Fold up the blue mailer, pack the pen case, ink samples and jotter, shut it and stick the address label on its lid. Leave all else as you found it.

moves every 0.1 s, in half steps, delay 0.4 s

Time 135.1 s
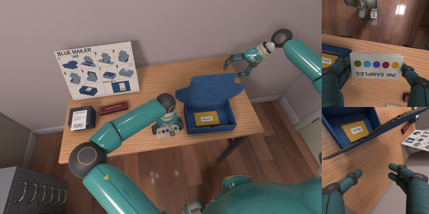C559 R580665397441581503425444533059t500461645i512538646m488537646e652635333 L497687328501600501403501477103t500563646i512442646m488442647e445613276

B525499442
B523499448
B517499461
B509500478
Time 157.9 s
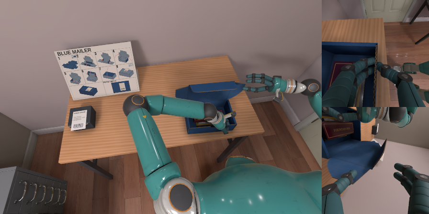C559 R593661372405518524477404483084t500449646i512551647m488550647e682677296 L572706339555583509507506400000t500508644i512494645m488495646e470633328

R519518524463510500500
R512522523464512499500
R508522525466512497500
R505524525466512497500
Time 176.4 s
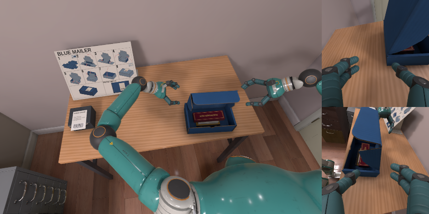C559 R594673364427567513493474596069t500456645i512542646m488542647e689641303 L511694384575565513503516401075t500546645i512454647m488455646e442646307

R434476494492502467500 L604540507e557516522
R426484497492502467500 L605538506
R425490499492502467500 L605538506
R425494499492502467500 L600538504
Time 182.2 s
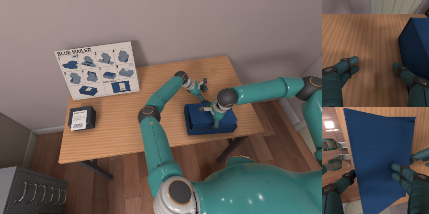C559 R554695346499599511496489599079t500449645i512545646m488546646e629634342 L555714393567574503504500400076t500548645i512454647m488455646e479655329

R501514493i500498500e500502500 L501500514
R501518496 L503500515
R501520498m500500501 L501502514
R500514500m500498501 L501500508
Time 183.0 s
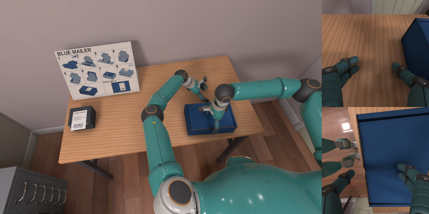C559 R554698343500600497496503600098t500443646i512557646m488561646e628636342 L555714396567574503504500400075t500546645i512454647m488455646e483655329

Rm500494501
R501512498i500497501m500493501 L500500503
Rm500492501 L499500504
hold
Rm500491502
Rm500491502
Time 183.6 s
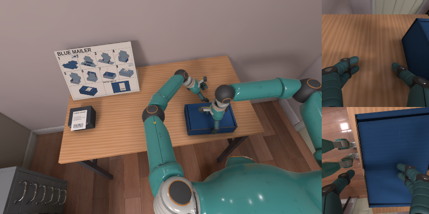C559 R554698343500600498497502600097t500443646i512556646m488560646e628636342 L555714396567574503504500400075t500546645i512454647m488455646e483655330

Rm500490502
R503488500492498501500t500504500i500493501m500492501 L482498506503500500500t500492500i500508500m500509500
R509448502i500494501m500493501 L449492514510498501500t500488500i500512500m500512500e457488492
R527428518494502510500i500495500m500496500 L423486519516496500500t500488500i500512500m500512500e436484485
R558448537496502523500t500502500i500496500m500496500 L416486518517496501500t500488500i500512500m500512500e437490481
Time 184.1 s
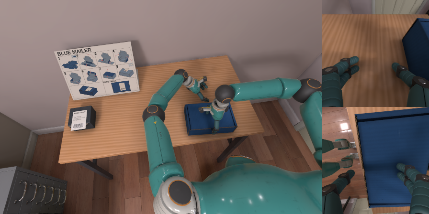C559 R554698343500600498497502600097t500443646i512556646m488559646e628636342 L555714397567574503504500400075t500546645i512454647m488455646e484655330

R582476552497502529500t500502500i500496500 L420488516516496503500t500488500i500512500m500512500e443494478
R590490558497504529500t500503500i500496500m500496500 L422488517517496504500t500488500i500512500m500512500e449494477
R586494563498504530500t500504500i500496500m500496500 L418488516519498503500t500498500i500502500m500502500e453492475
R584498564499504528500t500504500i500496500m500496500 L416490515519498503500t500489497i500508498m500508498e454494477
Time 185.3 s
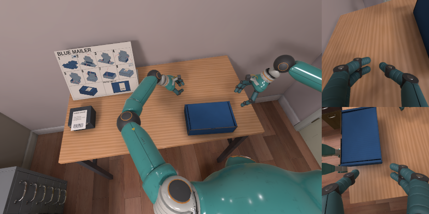C559 R597686374454589494499506600068t500455646i512539647m488541647e673639322 L520708405563573525508526404020t500518644i512481646m488481646e460651321

R594496538507500511500t500505500i500495500m500495500e513504488 Lt500505501
R596490527511502509500t500505500i500494500m500495500
R599486513515502507500t500505500i500494500m500494500
R601484502517504504500t500505500i500494500m500494500
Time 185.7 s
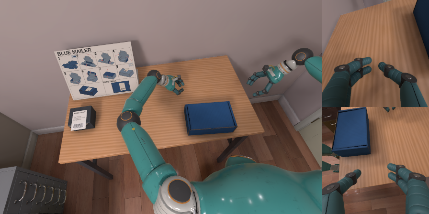C559 R614685385445583495498504600059t500459646i512535647m488536647e676640319 L519708405563573525508526404017t500517645i512483646m488483645e460651321

R578486495514504502500t500505500i500494500m500494500
R537494497t500505500i500494500m500494500
R506500500t500505500i500494500m500494500
Rt500505500i500494500m500494500
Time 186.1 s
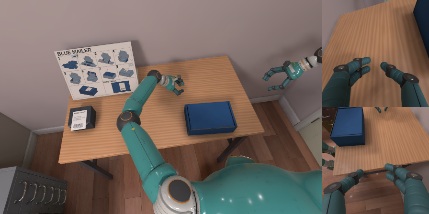C559 R635682389439579503499495600047t500465646i512528647m488530647e680640315 L519708405563573525508526404022t500520645i512481646m488481646e460651321

Rt500505500i500494500m500494500
Rt500505500i500494500m500494500
Rt500505500i500494500m500494500
R500502500t500505500i500494500m500494500 L501500498
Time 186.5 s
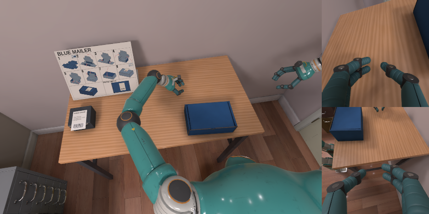C559 R642681389439579508501491600034t500471646i512521647m488523647e684639310 L519708405563573525508526404022t500520645i512481646m488481646e460651321

Rt500505500i500494500m500494500
Rt500505500i500494500m500494500
Rt500505500i500494499m500494499
R500500500t500505500i500494499m500494499
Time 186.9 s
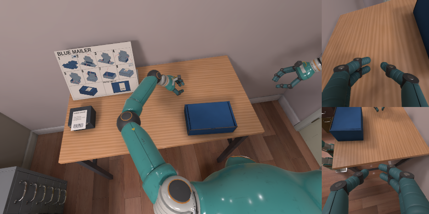C559 R642681389439579508501491600021t500477646i512514647m488516647e684639310 L520708405563573525508526404022t500520645i512481646m488481646e460651321

Rt500505500m500494500
Rt500505500i500497500m500495500 B495502505
Rt500505500 B484507516
Rt500505500 B470513529
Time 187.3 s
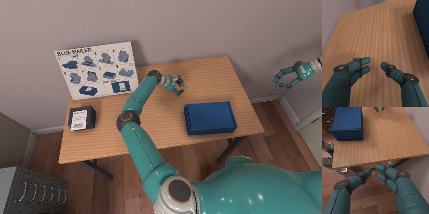C559 R642681389439579508501491600008t500483646i512508647m488510647e684639310 L520708405563573525508526404022t500520645i512481646m488481646e459651321

Rt500505500 B458519541
Rt500505500 B451522549
Rt500504498i500496499m500496499 B448522552
Rt500512493i500490495m500490495 L503500500 B450521550
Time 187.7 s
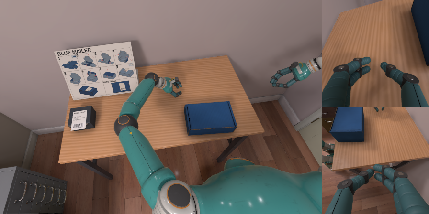C559 R634682387438579504496491600000t500490646i512504647m488504647e679639309 L510709397562573528512526404022t500520645i512481646m488481646e454651309

Rt500515491i500487493m500487493 B456519544
Rt500512494i500491495m500491495 B465515534
Rt500504499i500497499m500497499 B478510521
R503504505t500500501i500500501m500500501 B492504508
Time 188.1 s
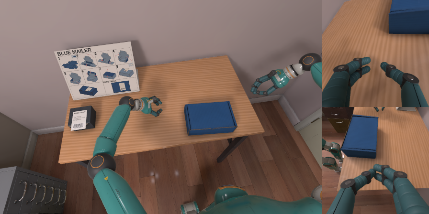C559 R606681374439579496483491598000t500493645i512503647m488503646e664639305 L483708368558573536525526407022t500520645i512481646m488481646e441651279

Rt500499500i500501500m500501500
hold
hold
Rt500502500i500499500m500499500
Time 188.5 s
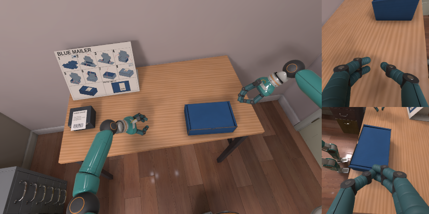C559 R589680362439579491474491596000t500495644i512502646m488502646e651639299 L467707346554573542534527410022t500520645i512481646m488481646e432651250

hold
hold
hold
Rt500501499
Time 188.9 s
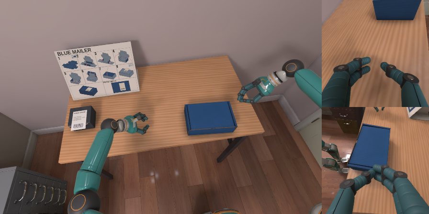C559 R590681364439579491474491596000t500494644i512503646m488503646e652639299 L468708347555573541533526409022t500520645i512481646m488481646e432651250

Rt500500499
hold
Rt500501499 L469496500506498505500
L426490497512498510500
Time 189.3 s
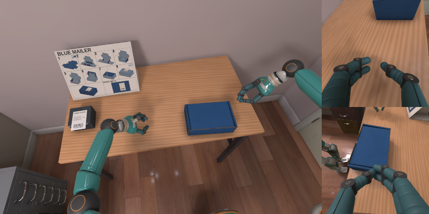C559 R590681364439579491474491596000t500494645i512503646m488503646e652639299 L468708347554573541533526409022t500520645i512481646m488481646e432651250

L400486496517498514500
L396486495518496516500
L397486494517494517500e473488467
L400484491517494520500e473484467
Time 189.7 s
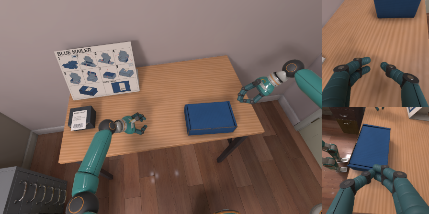C559 R590681364439579491474491596000t500494644i512503646m488503646e651639299 L460707347551573545533531411022t500520645i512481646m488481646e429651247

L398482490515496523500e479486469
L398482487513494524500e479488472
L401482484513492524500e478486468
L402480482512492526500e479484466
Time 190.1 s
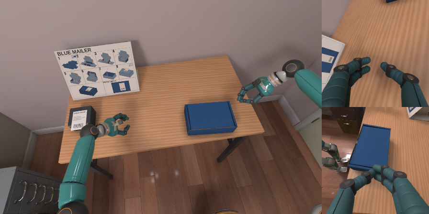C559 R590681364439579491474491596000t500494644i512503646m488503646e651639299 L440704346542572555531545416022t500520645i512481646m488481646e425650242

L405474476512492526500e479480463
L407472470512490529500
L411468463512490529500
L416470457511490528500
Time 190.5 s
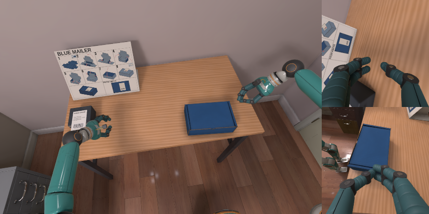C559 R590681364439579491474491596000t500494644i512503646m488503646e651639299 L417700344526572564525559423022t500520645i512481646m488481646e420647235

L418462451511488528500
L424462448511488528500
L447474463509492521500
L479490485
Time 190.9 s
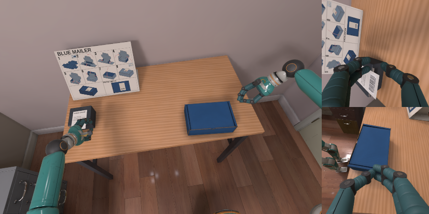C559 R590681364439579491474491596000t500494644i512503646m488503646e651639299 L394693336504569572515571431022t500520645i512481646m488481646e414641223

hold
L502500501
Le500492503
L497524516
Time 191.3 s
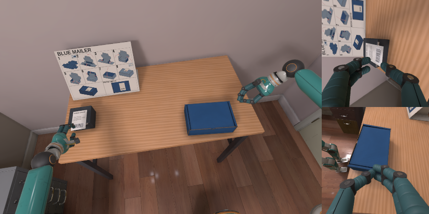C559 R590681364439579491474491596000t500494644i512503646m488503646e651639299 L382687328489564576508577436022t500520645i512481646m488481646e411636213

L493556536
L493570542
L493556536500498500500
L494532532
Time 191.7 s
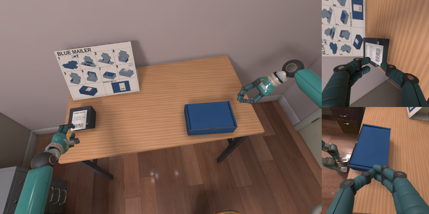C559 R590681364439579491474491596000t500494644i512503646m488503646e651639299 L382687328489564576509577436022t500520645i512481646m488481646e411636213

L495512530
L497502521
L499500510
hold
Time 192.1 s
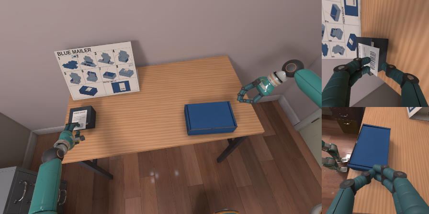C559 R590681364439579491474491596000t500494644i512503646m488503646e651639299 L381700337490564576509577436022t500520645i512481646m488481646e414645223

hold
L500496497t500495500i500504500m500504500
L500492497
L500490497m500504500
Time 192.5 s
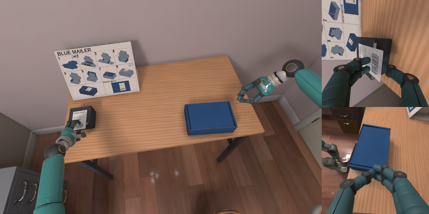C559 R590681364439579491474491596000t500494644i512503646m488503646e651639299 L381701340489564576509577436022t500520645i512481646m488481646e417648229

L500492497t500495500i500504500m500504500
L500492497i500504500m500504500
L500492497t500496500m500504500
L501494498t500495500i500504500m500505500
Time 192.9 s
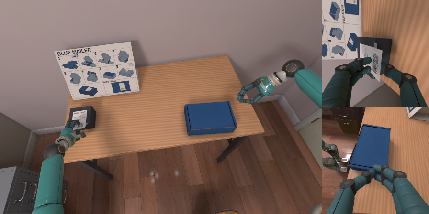C559 R590681364439579491474491596000t500494644i512503646m488503646e651639299 L381700340489564576509577436015t500516645i512484646m488484646e417648229

L500496500i500504500m500505500
Lt500495500i500504500m500505500
Lt500496500i500504500m500505500
Li500504500m500502500
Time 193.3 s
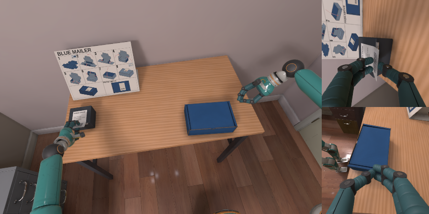C559 R590681364439579491474491596000t500494644i512503646m488503646e651639299 L381698339489564576509577436007t500512645i512488646m488488646e416646228

Lt500498499i500501500m500502499
Lt500494497i500503498m500505497
Lt500490495i500506497m500508496
Li500507496m500509496
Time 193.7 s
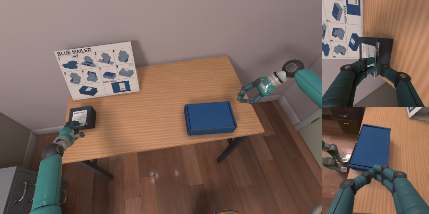C559 R590681364439579491474491596000t500494644i512503646m488503646e651639299 L381697339489564576509577436000t500508646i512492647m488492647e416646227

Lt500490495i500507497
L502488501
L500468503
L499440507
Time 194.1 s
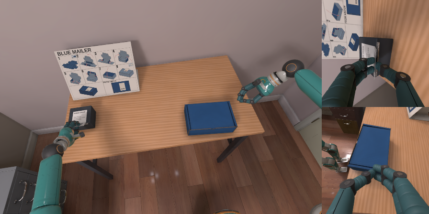C559 R590681364439579491474491596000t500494644i512503646m488503646e651639299 L381697339489564576509577436000t500507645i512492646m488492646e416646228

L500418513e501456508
L513410516i500507497
L537420518497502500500
L567442517
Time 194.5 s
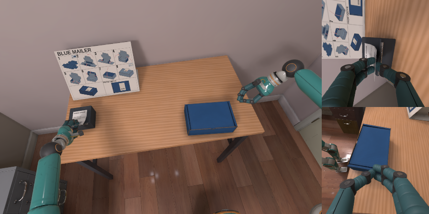C559 R590681364439579491474491596000t500494644i512503646m488503646e651639299 L381693340489564576509577436000t500506645i512493646m488493646e416645228

L592462515497502500500
L607478513497502500500
L610486513496502499500e505470504
L613490512496502499500
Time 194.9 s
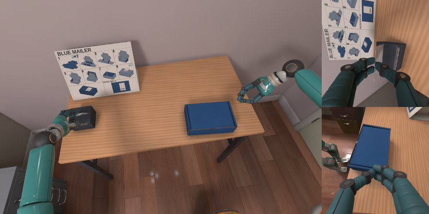C559 R590681364439579491474491596000t500494644i512503646m488503646e651639299 L386675344490565575508576436000t500506645i512493646m488493646e416635229

L613492512494502500500
L612496511494502500500
L612496511496502499500
L613498510496502499500e520490535
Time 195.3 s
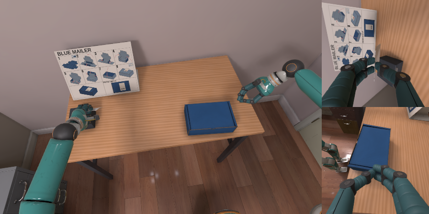C559 R590681364439579491474491596000t500494644i512503646m488503646e651639299 L409671346490567574507574434000t500506645i512493646m488493646e416628228

L611498508496502499500e525488542
L613498510496502499500e529492546
L613498510e534496550
L611498508497502500500e538496551
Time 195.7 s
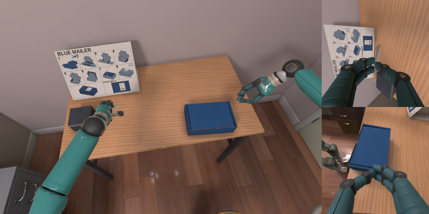C559 R590681364439579491474491596000t500494644i512503646m488503646e651639299 L434670348491569572506572431000t500506645i512493646m488493646e419626233

L611500505496502499500e542496552
L613498507496502499500
L613498507
L613496507497500500500
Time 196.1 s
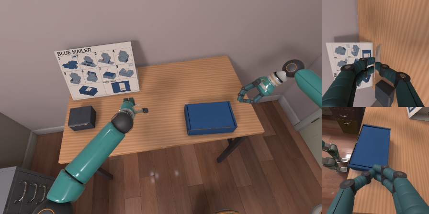C559 R590681364439579491474491596000t500494644i512503646m488503646e652639299 L458669350492571570505570429000t500506645i512493646m488493646e425624243

L611498505497500500500e565492553
L611500505496502499500e571490550
L611500505496502499500e575494548
L611498505496502499500e580496545
